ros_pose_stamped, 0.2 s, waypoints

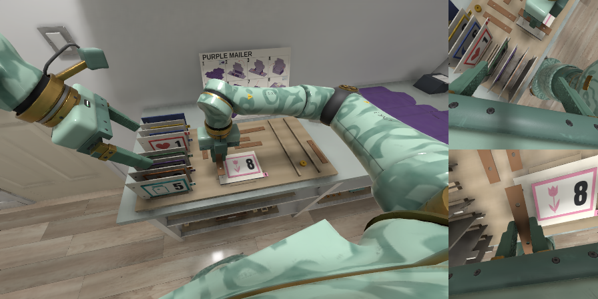R 427 -113 108, 0 2 -100, -19 -98 -2, 21. L 416 68 266, 8 -46 -88, -99 -17 0, 110. Base. Head -21 51. Camera 154 -27 505, 58 -22 -78, -36 -93 0
right_pose: {position: {x: 0.4271, y: -0.1129, z: 0.1077}, orientation: {x: -0.995, y: 0.095, z: -0.001, w: 0.011}}
right_gripper: {position: 0.0210}
left_pose: {position: {x: 0.4159, y: 0.0681, z: 0.2664}, orientation: {x: 0.742, y: -0.625, z: 0.185, w: 0.154}}
left_gripper: {position: 0.1100}
base: {forward: 0.0000, left: 0.0000, turn_left: 0.000}
head: {pan: -0.366, tilt: 0.894}

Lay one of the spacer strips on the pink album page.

right_pose: {position: {x: 0.4287, y: -0.1152, z: 0.1022}, orientation: {x: -0.995, y: 0.095, z: -0.001, w: 0.011}}
right_gripper: {position: 0.0004}
left_pose: {position: {x: 0.4158, y: 0.0683, z: 0.2662}, orientation: {x: 0.743, y: -0.625, z: 0.185, w: 0.154}}
base: {forward: -0.0004, left: 0.0002, turn_left: -0.001}
head: {pan: -0.357, tilt: 0.895}
